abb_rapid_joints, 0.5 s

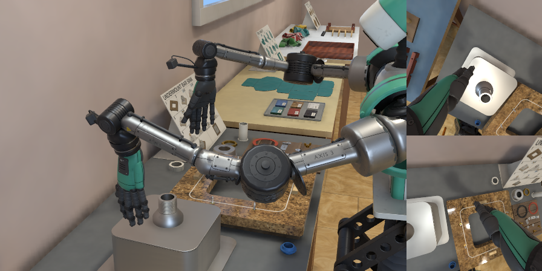R joints 88 25 -68 71 80 -106 93, 542 -79 1053, -42 47 -78, 51 -58 -63, 28, tips 55 104 74, 26 141 100, 5 154 102, -18 145 98, -39 120 89. L joints 72 29 -36 52 67 -111 81, 582 227 1012, -32 -77 -55, -22 -51 83, 29, tips 56 -104 75, 27 -143 96, 4 -153 102, -17 -142 101, -40 -122 87. Torso joints 289. Base. Camera 149 1138 1513, 29 -89 -36, -95 -31 0
T_ROB_R: MoveAbsJ [87.8,24.6,-68.3,71.1,79.9,-105.9,92.5], vmax, fine, tool0;
T_ROB_R: g_MoveTo 28.2;
T_ROB_R: Set_thumb [55.4,104.1,74.2];
T_ROB_R: Set_index [26.2,140.8,100.4];
T_ROB_R: Set_middle [4.5,153.9,101.9];
T_ROB_R: Set_ring [-17.6,144.6,97.6];
T_ROB_R: Set_little [-39.4,120.3,88.5];
T_ROB_L: MoveAbsJ [72.0,28.8,-36.4,52.1,67.1,-110.8,80.8], vmax, fine, tool0;
T_ROB_L: g_MoveTo 29.4;
T_ROB_L: Set_thumb [55.7,-103.7,74.7];
T_ROB_L: Set_index [26.6,-143.2,96.4];
T_ROB_L: Set_middle [4.1,-153.1,102.2];
T_ROB_L: Set_ring [-17.3,-141.8,101.5];
T_ROB_L: Set_little [-39.9,-121.5,87.1];
Set_torso [288.8];
Set_base [0.0,0.0,0.0];

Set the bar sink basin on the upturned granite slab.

T_ROB_R: MoveAbsJ [76.5,19.7,-61.9,67.3,88.5,-88.6,122.0], vmax, fine, tool0;
T_ROB_R: g_MoveTo 28.3;
T_ROB_R: Set_thumb [55.5,104.5,74.4];
T_ROB_R: Set_index [26.5,143.5,96.6];
T_ROB_R: Set_ring [-17.6,144.7,97.5];
T_ROB_R: Set_little [-39.3,122.3,85.4];
T_ROB_L: MoveAbsJ [57.6,36.1,-22.5,57.3,78.2,-104.4,93.4], vmax, fine, tool0;
T_ROB_L: Set_thumb [56.1,-103.9,74.3];
T_ROB_L: Set_index [26.7,-143.1,96.4];
T_ROB_L: Set_middle [4.0,-153.1,102.2];
T_ROB_L: Set_ring [-18.0,-144.4,96.9];
T_ROB_L: Set_little [-39.8,-123.7,84.3];
Set_torso [287.9];
Set_base [-0.1,-0.1,0.0];
